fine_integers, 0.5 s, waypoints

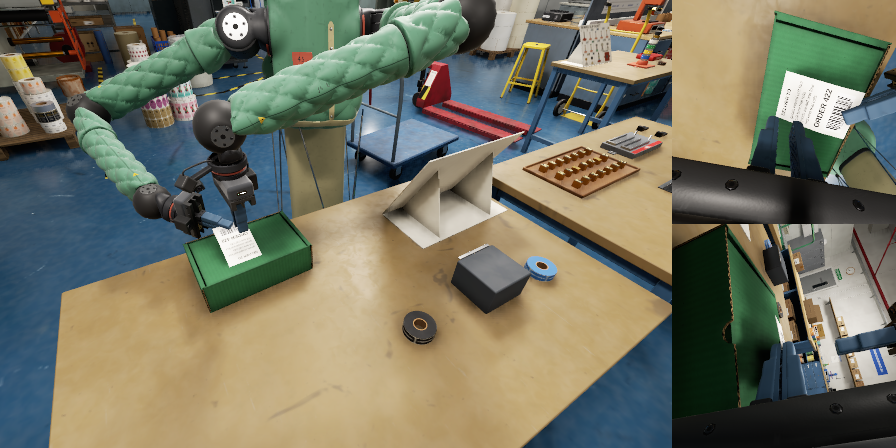R 684 -255 112, 41 91 -11, 12 7 99, 0. L 766 -202 182, -1 0 -100, -89 -45 1, 14. Base. Camera 1326 -66 611, -78 9 -62, 10 99 1
68383,-25510,11237,5459,21225,19269,23,76607,-20229,18158,26691,-16468,-62,1367,0,0,0

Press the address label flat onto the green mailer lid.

68468,-25213,9620,5480,21227,19252,0,76228,-21117,15316,26676,-16467,-21,1367,-13,-7,-3
